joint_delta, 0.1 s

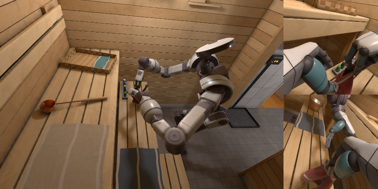R joints 68 30 -27 116 70 -92 -23, 645 -74 296, 1 3 -100, 27 96 3, 0, tips 21 49 154, 30 60 154, 6 63 156. L joints 108 56 -92 120 57 -30 80, 666 23 290, -14 -66 -74, -98 21 1, 50, tips 21 -23 153, 30 -93 155, 6 -94 154. Torso joints 345. Base. Camera 593 1005 1230, 1 -72 -69, -99 -11 11

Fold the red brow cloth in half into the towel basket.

Rt501513496i499494498m501495497 L464491527518413462581501t500500500i500500500m500500500 B500500500
